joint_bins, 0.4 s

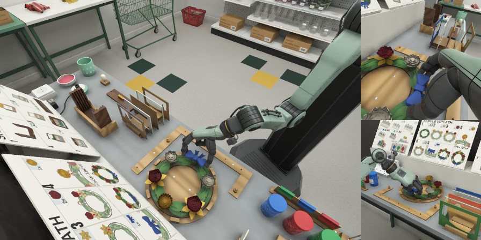R joints 0 15 108 -23 -86 69, 682 -55 56, 39 20 -90, 41 -91 -3, 81, tips 19 6 149, 31 106 150, 8 106 150, -14 52 68. Torso joints 630. Camera 933 227 711, -34 -56 -76, -86 52 1

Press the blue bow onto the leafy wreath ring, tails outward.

128 127 125 128 131 129 144 131 149 122 127 117 127 127 118 125 128 128 128 128
